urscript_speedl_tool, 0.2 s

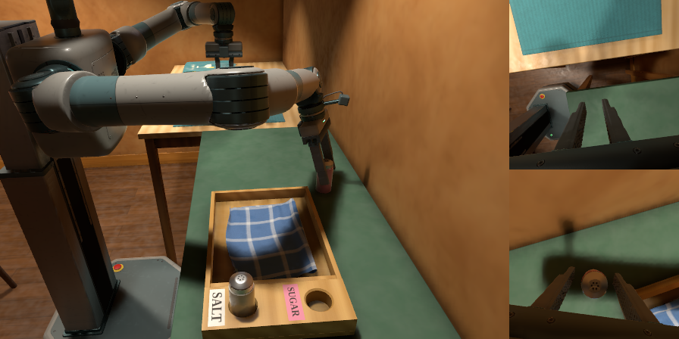R 193 499 853, 27 96 -11, -37 0 -93, 76. L -117 388 1304, -2 100 0, 100 2 7, 32. Base. Camera 556, -1 49 87, 100 2 0

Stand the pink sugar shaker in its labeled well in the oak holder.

speedl(in_tool([0.000, -0.001, -0.001, 0.00, 0.00, 0.00]), a=5) # right
rq_move(184) # right
speedl(in_tool([0.000, 0.000, 0.000, 0.00, 0.00, 0.00]), a=5) # left
rq_move(192) # left
set_base([0.000, 0.000, 0.00])
